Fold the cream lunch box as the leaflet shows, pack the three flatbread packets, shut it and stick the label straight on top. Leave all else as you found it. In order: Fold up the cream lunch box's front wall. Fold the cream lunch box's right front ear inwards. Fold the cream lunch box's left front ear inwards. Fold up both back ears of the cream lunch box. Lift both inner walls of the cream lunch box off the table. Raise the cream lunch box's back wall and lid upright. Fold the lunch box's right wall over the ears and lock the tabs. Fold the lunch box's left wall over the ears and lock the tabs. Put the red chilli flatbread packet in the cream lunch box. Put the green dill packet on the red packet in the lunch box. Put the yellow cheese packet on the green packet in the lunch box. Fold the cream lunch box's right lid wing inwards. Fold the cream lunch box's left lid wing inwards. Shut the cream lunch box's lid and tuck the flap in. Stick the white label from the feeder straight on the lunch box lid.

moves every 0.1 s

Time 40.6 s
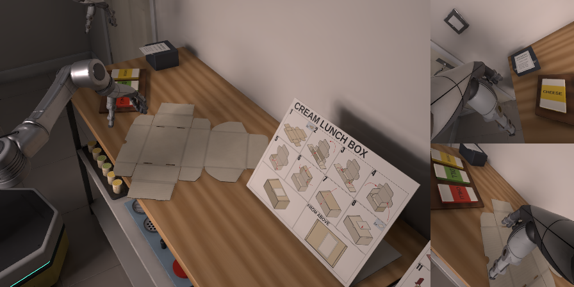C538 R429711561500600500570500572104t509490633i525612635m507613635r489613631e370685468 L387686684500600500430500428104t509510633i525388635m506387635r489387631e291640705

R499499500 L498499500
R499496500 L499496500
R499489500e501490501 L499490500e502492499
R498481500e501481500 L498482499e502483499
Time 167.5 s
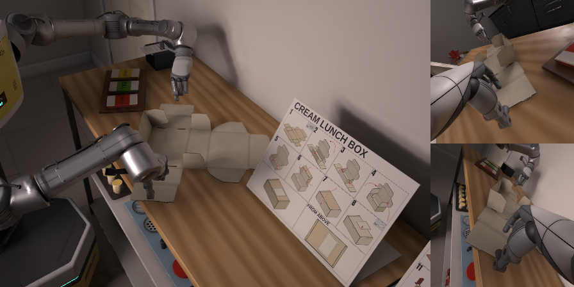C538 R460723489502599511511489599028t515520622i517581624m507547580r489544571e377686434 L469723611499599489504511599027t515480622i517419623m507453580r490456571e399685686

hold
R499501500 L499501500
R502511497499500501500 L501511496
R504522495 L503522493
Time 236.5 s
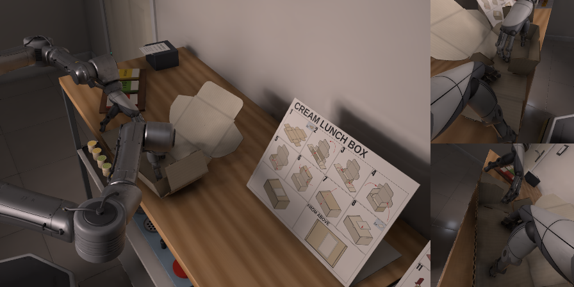C538 R458730515500600502480498598099t509493634i525609635m507607634r489610632e446677405 L424725553475590464405485527104t508519628i525378630m507378630r485374625e341686630

L496478512496496502500t499506498i500495496m500495496r500496496
Rm499503502 L496485513493493500500t499509497i500492494m500492494r505495494
L498494514491490498500t499510495i500489492m500490492r506494493
L499500514489487498500t499512491i500489491m500489491r504491492
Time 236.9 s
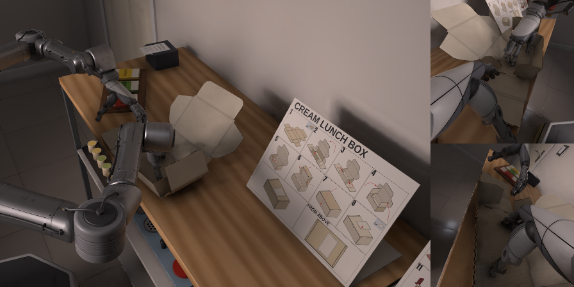C538 R458730515501600502480498598100t509493634i525609635m507607634r489610632e446677405 L423719558480587454403487519104t507525626i525370624m507370624r487369620e334683633

Ri499500500m499504503 L498504514487486497500t499511491i500492493m500492493r501492493
L498504514487486497500r500495496
Rm498505503 L498504513487486497500e471505502
Rt500501500 L499505513487485497500
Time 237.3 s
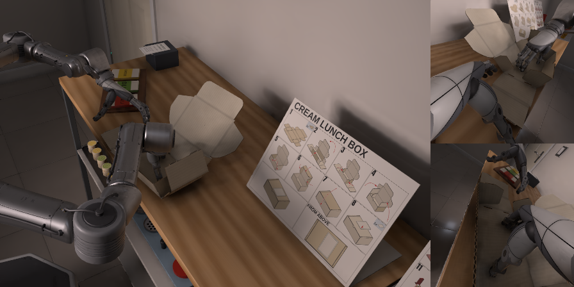C538 R458730515501600503480497598099t509493634i524609635m507607635r489610632e446677405 L423720563495577436400493500104t506534619i525363617m507362617r489362613e320685634

Ri501500500m498506502 L501506511487485496500
L503506509487486496500t500503498i500499499m500499499r500499499
R500512499496500500500m498507501 L507506505487487496500t500504497i500495495m500495495r500495495
L510508501487487495500
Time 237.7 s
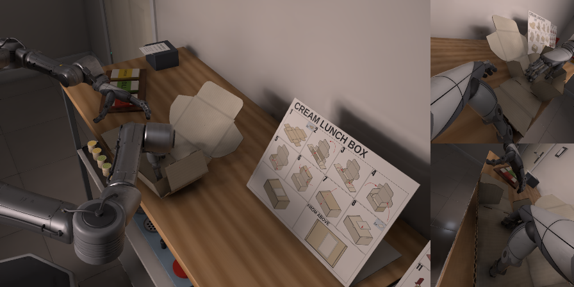C538 R458730515501600503480497598099t509493634i525609635m507607636r489610632e446677405 L425721567513564424402497481104t506537616i525361615m507361616r488360612e311692633

L516509495487486494500
R500512499496500501500m498508501 L520510491487487494500
L522510487488488495500
Rm498509500 L522509485490489496500
